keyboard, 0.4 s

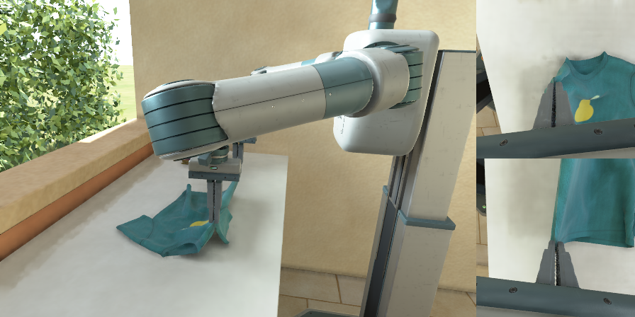R 12 429 1131, 0 100 0, -98 0 17, 4. L -50 429 772, 0 100 0, -100 0 9, 3. Base. Camera 1339, 1 32 95, 100 -3 0

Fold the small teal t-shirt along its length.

R> d36 f37 s7 L> d35 f36 s6
